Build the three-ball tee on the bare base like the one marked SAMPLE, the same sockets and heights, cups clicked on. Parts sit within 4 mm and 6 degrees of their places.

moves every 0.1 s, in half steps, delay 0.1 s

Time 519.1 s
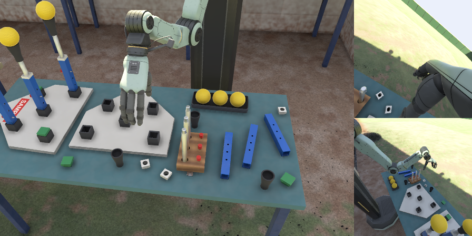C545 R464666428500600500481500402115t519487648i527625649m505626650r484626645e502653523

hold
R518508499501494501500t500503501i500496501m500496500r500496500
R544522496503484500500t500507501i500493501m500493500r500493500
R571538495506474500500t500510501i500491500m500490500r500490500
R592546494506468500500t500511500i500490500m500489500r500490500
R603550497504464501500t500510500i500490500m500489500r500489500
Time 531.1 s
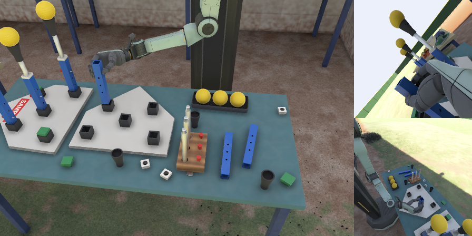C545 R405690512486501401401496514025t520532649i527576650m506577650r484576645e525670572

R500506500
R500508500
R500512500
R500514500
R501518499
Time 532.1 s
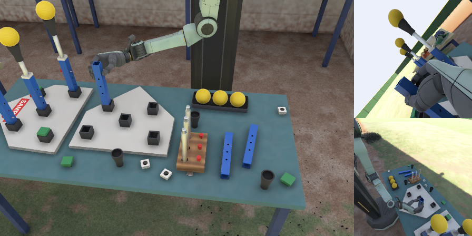C545 R405692512486500401401496514025t521532649i527577650m506577650r484576645e524670572

hold
R500496500
R501492499t499537486r500497500
R500486500
R500484500
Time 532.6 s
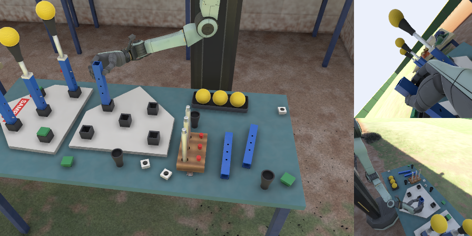C545 R405691512486501401401496514025t520532649i527577650m506577650r484577645e525670572

Rr501495499
hold
hold
Rt501537486i500483494r500497499
Rr499495499
Rr499493498
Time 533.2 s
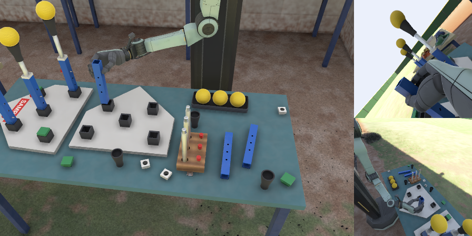C545 R405689512486501401401496514025t519532649i527577650m506577650r484577646e525670572

Rr500491498
Rr501490497
Ri500485495r502489496
hold
hold
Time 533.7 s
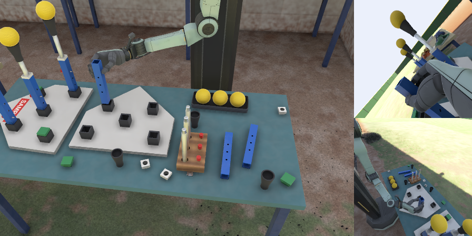C545 R405689512486501401401496514025t520532649i527577650m506577650r483576646e525670572

hold
R501500501
R503502503501502501500
R503504503
R501506501501500501500
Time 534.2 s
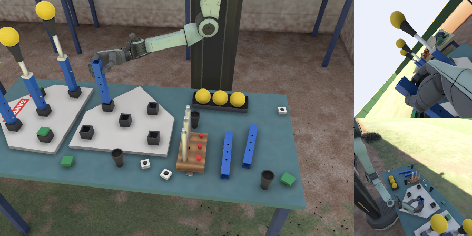C545 R405690513485501401401496515025t520532649i527577650m506577650r484575645e525670572

R500508500
R500508500
R500508500
R500510500
R500510500
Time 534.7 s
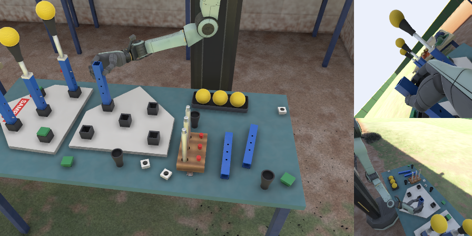C545 R405692513486502401401495514025t520532649i527577650m506577650r484575645e525670572

R500510500
R500510500
R501510501
R501510501
R500510500
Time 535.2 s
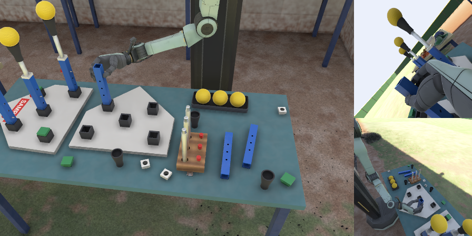C545 R405695513485502401401495514025t520532649i527577650m506577650r484575645e524670572

R500510500
R500510500
R500512500
R500510500
R500510500
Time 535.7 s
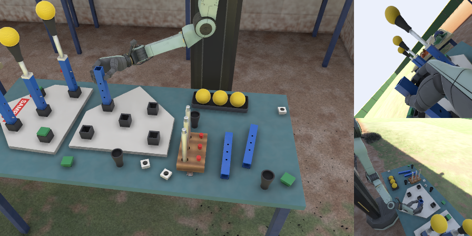C545 R405699513486502401401495514025t520532649i527577650m506577650r484575645e522670572

R500512500
R500512500
R500510500
R500510500
hold
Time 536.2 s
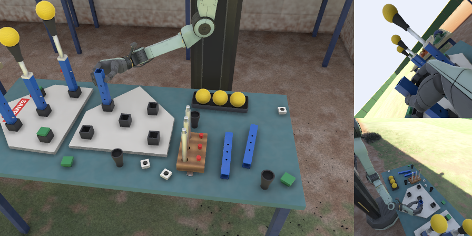C545 R405702513485502401401495514025t520532649i527577650m506577650r484575645e521670572

hold
R503502500t499532489i500487496m500491497r500500501
Rt499514497i500494499m500496499r500500501
Rt500499500i499500500m501500500r500499500
Ri500500499m500500499r500499499
Rt500499500i500501500m500501500r500500499
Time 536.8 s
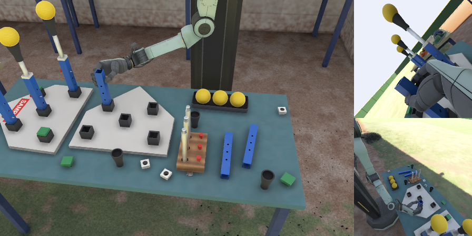C545 R406702513485502401401495514027t521531649i527579651m506578650r484577646e521670572

Rm500501500r500501499
R500500500t499499499i500502500m500502500r500503500
Rt499496500i500505500m500506500r500507500
Rt499493500i500508500m500508500r500510500
Rt499496500i500506500
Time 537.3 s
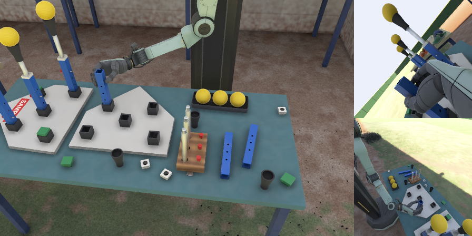C545 R405702513486502401401495514036t520527649i527583650m506582650r484582646e520670572

hold
Rt500501500
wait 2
R504492524t500498500i500502500m500502500r500502500
R508484548t500494500i500506500m500506500r500506500
R515472555500498503500m500506500r500506500
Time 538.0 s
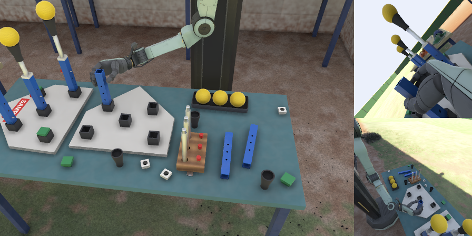C545 R406702515486502401401495514043t520525649i527588650m506587650r484588645e521670572

R522456546501496507500
R535430527501490516500
R551410503501482521500t500499500
R561410474503476525500
R566426444504470527500
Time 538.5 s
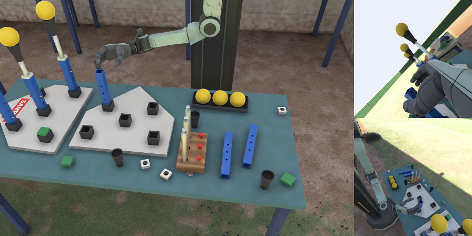C545 R414686524493502400401485507055t520519649i527593650m506593650r484594645e530671573

R563458416507466524500
R558488396507466521500
R557508389508464520500
R558518390513464519500
R559522392513464519500
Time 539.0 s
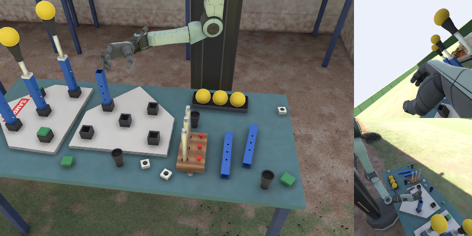C545 R432677501521511403409465476055t520519649i527593650m506593650r484594645e530671572

R564524393514462520500
R569524396515460521500
R573522398515460521500
R579518401515458524500
R585512403515456524500
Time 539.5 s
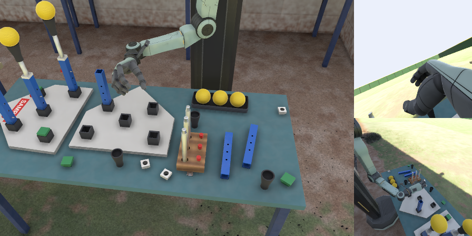C545 R452684474550530419432455442055t520519649i527593650m506593650r484594645e520670568

R592506408517454526500
R599500415515452527500
R601492426514450528500
R608486436512448530500
R614484448512448530500
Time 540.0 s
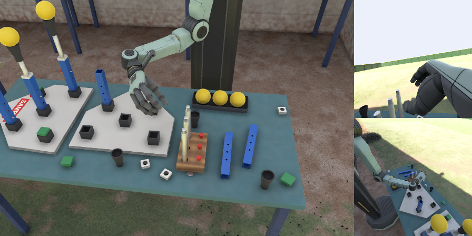C545 R478687452569555452476455414055t520519649i527593650m506593650r484594645e510667556

R619488456511448528500
R621508463507450530500
R619530465502450531500
R615550466500452531500
R609562466497454531500
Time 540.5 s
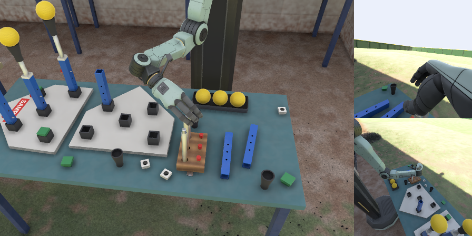C545 R509689442563577491531464412055t520519649i527593650m506593650r484594645e509663541

R608570470493454532500
R609572477490456535500
R613572487488456537500
R615570497485456537500
R612568506484458538500
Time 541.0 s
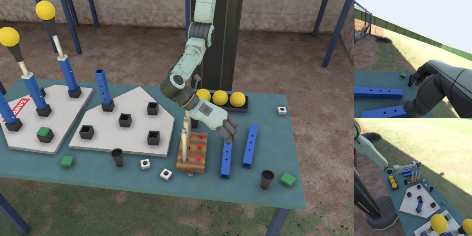C545 R537709436535593507574477437055t520519649i527593650m506593650r484594645e517660529

R606566511484460538500
R588562512484466532500
R565558512487476524500
R535550508493486513500
R511540503
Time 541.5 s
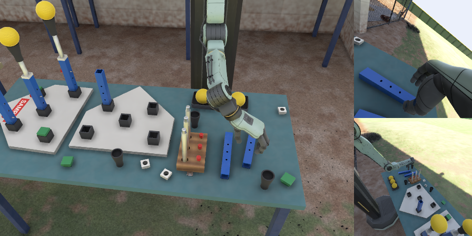C545 R561727438501600501595499468055t520519649i527593650m506593650r484594645e531660528

R500522500
hold
hold
hold
hold
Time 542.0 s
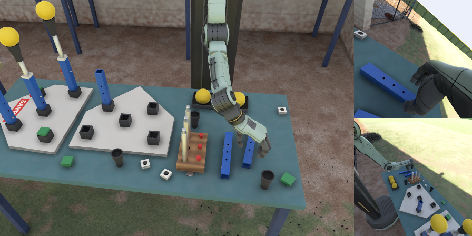C545 R562733438500600500595500470055t520519649i527593650m506593650r484594645e531660527

R500518500
R500536500
R500542500
R501540501
R501532501
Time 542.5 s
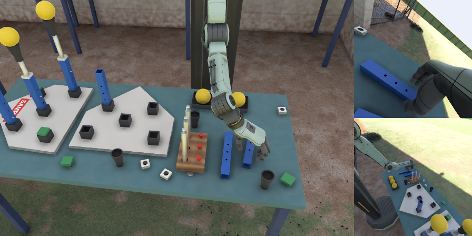C545 R562739438500600500595500470055t520519649i527593650m506593650r484594645e531659525

R500522500
hold
hold
R500500500
hold
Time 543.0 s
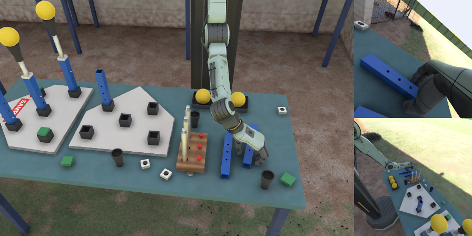C545 R562744438500600500595500470055t520519649i527593650m506593650r484594645e531658524

Rt500502500i500497500m500498500r500498500
Rt500505500i500494500m500495500r500495500
Rt500505500m500495500r500495500
Rt500505500i500494500m500495500r500495500
Rt500504500i500494500m499495500r500495500
Rt500504500i500493500m499495500r500495500
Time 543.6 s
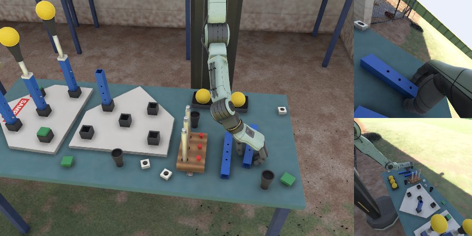C545 R562744438500600500595500470044t520524649i527587650m506588650r484589645e531658524

Rt500504500i500493500m500494500r500495500
Rt500504500i500493500m500494500r500495500
Rt500505500i500493500m500494500r500495500
Rt499505500i500499500m500494500r500495500
Rt499500500i500500499m500494500r500495500
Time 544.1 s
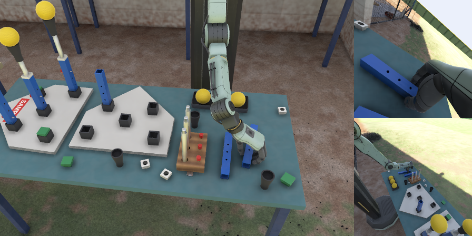C545 R562744438500600500595500470030t520529649i527577651m505579650r484581645e531658524

Rt500502500i500495499m500499500r500495500
Rt501516496i500487497m500496498r500493500
Rt503531490i500481494m501493496r500493500
Rt504541485i499477492m501490496r501494498
Rr501493497
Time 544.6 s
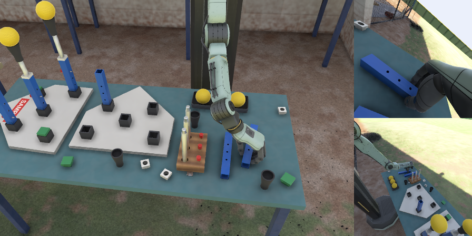C545 R562744438500600500595500470026t520529649i527575650m505575650r483574646e531658524

Ri499477491m500491496r501493497
Rr500494498
hold
R500496500
R500474500
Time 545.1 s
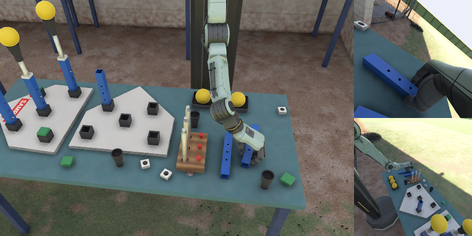C545 R562744438500600500595500470025t520531649i526575650m505575649r483574646e531658524

R497450500503504497500
R479434501510514487500
R458428502520524475500
R445426504526530466500
R439424504529532464500
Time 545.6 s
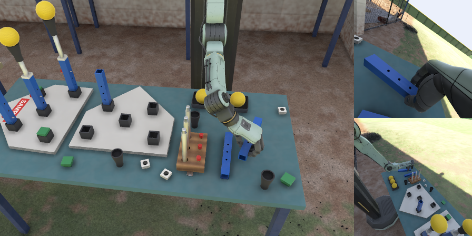C545 R558731439510599507592493460025t521531649i526576650m505575649r483573645e528660527

R436426506533534462500t501538486i500476491m501492497
R436426509532534461500
R436428512530534462500
R436432512530534462500
R438436513532532461500
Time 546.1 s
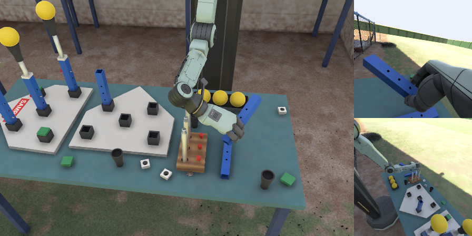C545 R543709442549584523568479430025t521531649i527575650m505575649r483573645e517659528

R439438515532530461500
R442444518530530459500
R443450516530530459500
R445456515530530459500
R446460513532528461500
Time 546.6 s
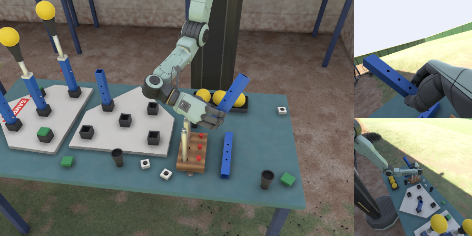C545 R528692446583552522535483408025t521531649i527575650m505575649r483573646e509660534

R449466511533526459500
R448468506534524458500
R446470505534522458500
R446474502534522458500
R445478501537520458500
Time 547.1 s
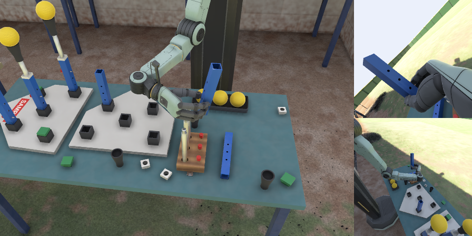C545 R513680448599510509508505400025t521531649i527575650m505575649r483573646e505662540

R443480502539516459500t500538485m500493497r501494498
R445486504539512459500
R448492506540510461500
R450498509542508459500
R453506512542508459500
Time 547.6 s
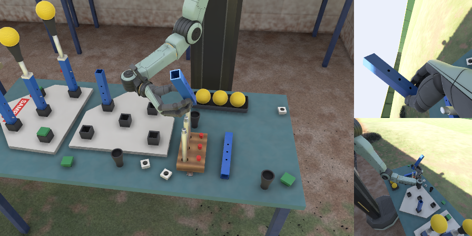C545 R498674448595471490502539408025t521531649i527576651m505575649r484573646e502662543

R457510516542506459500
R459510521542504459500
R460510522540504461500
R462512524540504461500
R464512526540504458500
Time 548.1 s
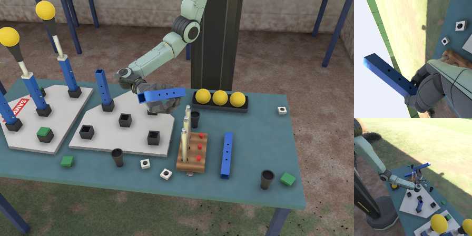C545 R484676452577445468519569430025t521531649i527576651m505575649r484573646e500662547

R466510528539504457500
R466508528537504458500
R466510528537502458500
R466510528536502457500t499537486r501493497
R466510528534504455500
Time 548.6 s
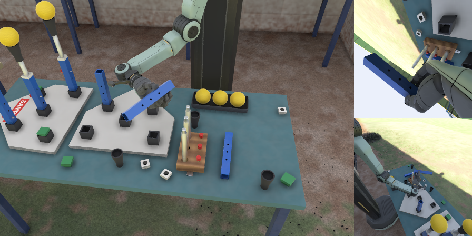C545 R473678459550436442548576457025t521531648i527576651m505575649r484573646e501664553

R467510532534504455500
R470510535534504455500
R468508536534506455500
R467508538533506454500
R466508542533508454500
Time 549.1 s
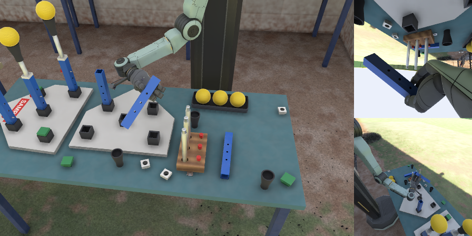C545 R463682467520445419577560478025t521531649i527576651m505575649r484573646e503666559

R464508546533508454500
R458506549534508455500
R448504550536508457500
R429498547537508458500
R412494541537506461500
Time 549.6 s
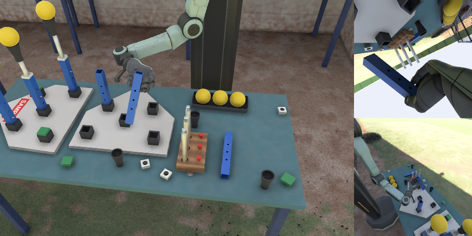C545 R450685479494472404595527486025t521531649i527576651m505575649r484573645e505667564

R415502533531504469500
R430514523523502478500
R463526511513500487500
R490532501
R501522499
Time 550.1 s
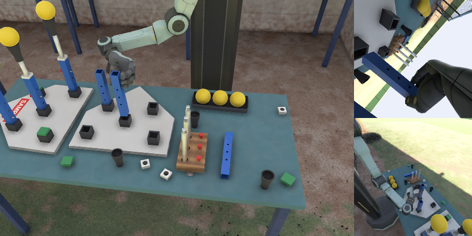C545 R431689487487500401599504487025t519531648i527576651m505575649r484573645e489661564

hold
hold
hold
R500496500500500503500i499475490m500494498r501494498
R499494499499498504500
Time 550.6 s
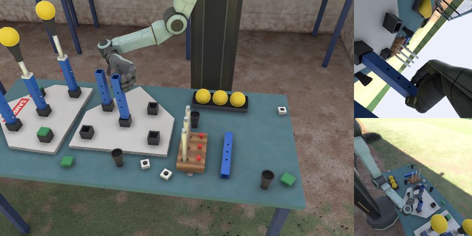C545 R431692487487500401599505487025t519531648i527576651m505575649r484573645e489661564

R500498500
R500504500
R500506500
R500506500
R500508500t503537487
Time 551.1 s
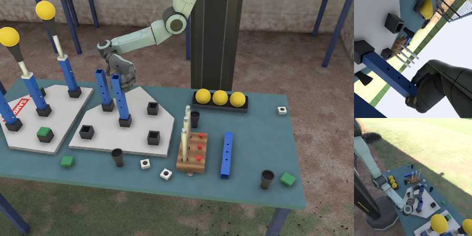C545 R431693487488499401599506488025t518531648i526576650m505575649r484573645e488661564

R500510500
R500512500
R501516499
R501520499
R500500500500500500500
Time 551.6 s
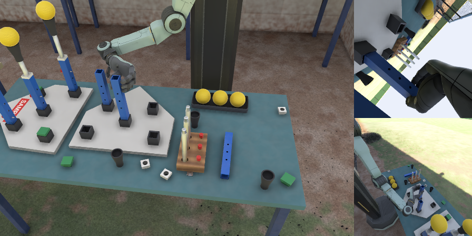C545 R431694487488498401599507488025t516530648i525576650m505575649r484573645e486660564

R501498499t507538486i502476491m501491496r500496498
R501500499501500501500
hold
hold
hold
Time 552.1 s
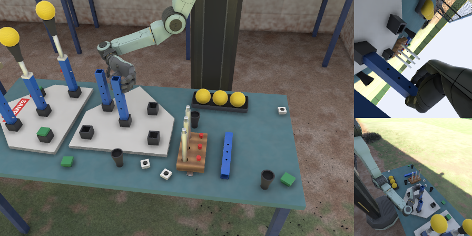C545 R431694487488499401599507488025t519530649i527576651m505575649r484573645e487660564

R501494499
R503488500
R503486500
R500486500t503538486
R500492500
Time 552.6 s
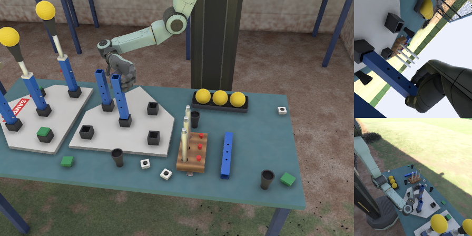C545 R431692487488499401599507488025t519530649i528576651m505575649r484573645e488661564

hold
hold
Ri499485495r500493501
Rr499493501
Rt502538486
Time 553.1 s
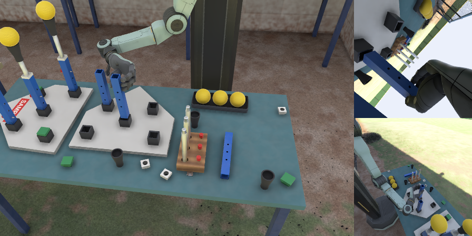C545 R431691487488499401599507488025t519531648i527577651m505575649r484573646e488661564

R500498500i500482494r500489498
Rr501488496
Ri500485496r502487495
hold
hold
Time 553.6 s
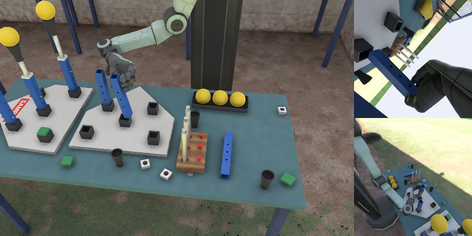C545 R431691487488499401599507488025t521532648i527578651m505575649r482570647e488661564

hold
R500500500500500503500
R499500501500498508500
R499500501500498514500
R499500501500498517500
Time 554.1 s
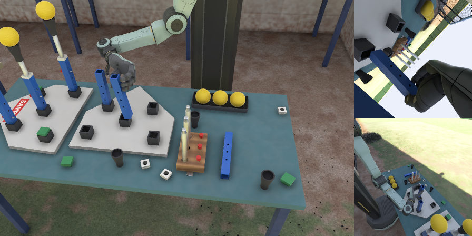C545 R431691487489498401599511489025t522532648i527579651m505575649r483570647e488661564

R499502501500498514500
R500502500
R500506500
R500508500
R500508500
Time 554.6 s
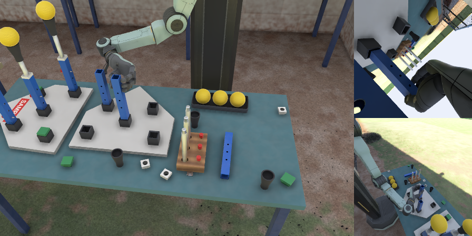C545 R431693487490497401598519490025t522532648i527579651m505575649r483570647e488661564

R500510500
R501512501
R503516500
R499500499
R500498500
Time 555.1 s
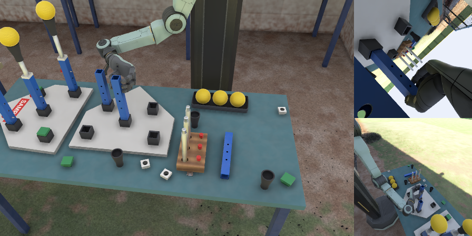C545 R430694487490496401598519489025t521532648i527579651m505575649r482569647e487660564

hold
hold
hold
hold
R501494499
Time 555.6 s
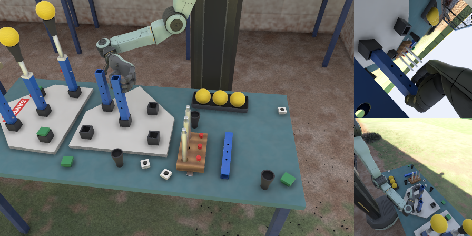C545 R430693487490497401598519489025t521532648i527579651m505575649r483569647e488660564

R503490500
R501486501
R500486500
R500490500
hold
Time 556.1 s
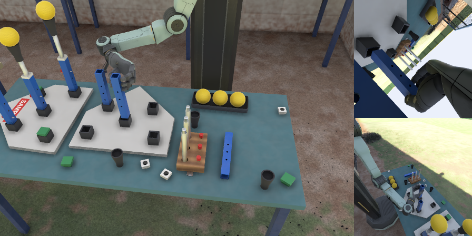C545 R431691487490497401598519489025t521532648i527579651m505575649r483569647e489661564

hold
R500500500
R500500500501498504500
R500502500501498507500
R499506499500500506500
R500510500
